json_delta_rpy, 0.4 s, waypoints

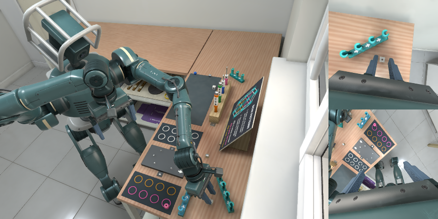R 416 -17 1100, 0 0 -100, 0 -100 0, 110. L 683 138 815, 37 16 -91, 39 -92 0, 30. Base. Camera 955 -133 1638, -63 35 -69, 59 80 -13

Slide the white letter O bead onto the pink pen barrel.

{"right": {"position": {"x": -0.2, "y": 0.1, "z": 0.3}}, "left": {"position": {"x": 1.0, "y": 0.2, "z": -37.1}, "rotation": {"roll": -0.1, "pitch": -0.1, "yaw": 3.5}}, "base": {"forward": -0.1, "left": 0.0, "turn_left": 0.0}}
